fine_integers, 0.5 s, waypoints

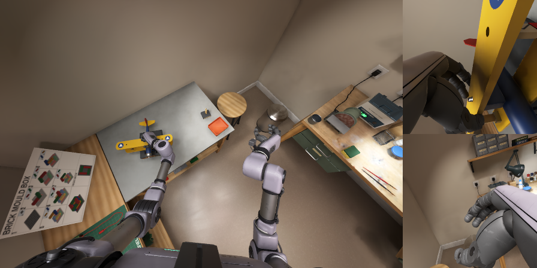R 484 -262 412, 83 7 -56, 22 -96 20, 46, tips 15 16 124, 23 77 126, 5 78 125, -14 78 122, -34 78 109. L 452 394 151, -21 76 -62, -94 -33 -9, 41, tips 14 -17 124, 24 -80 126, 5 -66 123, -11 -40 61, -27 -38 56. Base. Camera 216 5 984, 36 3 -93, 8 -100 0
48429,-26219,41192,26723,4444,14405,4627,1506,1615,12412,2321,7716,12562,500,7768,12513,-1354,7787,12183,-3450,7771,10939,45180,39413,15103,-19898,13492,8910,4071,1423,-1737,12403,2352,-8041,12562,500,-6574,12296,-1139,-3991,6113,-2716,-3784,5605,0,0,0

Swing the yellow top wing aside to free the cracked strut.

48436,-26210,41203,26818,4229,14450,4720,1523,1549,12438,2328,7856,12577,500,7886,12530,-1356,7814,12177,-3409,7755,10949,45300,39388,16288,-20187,13179,9044,2571,1647,-3277,12131,2248,-6597,12345,500,-6505,12292,-1146,-4120,5721,-2719,-3885,5267,19,24,1
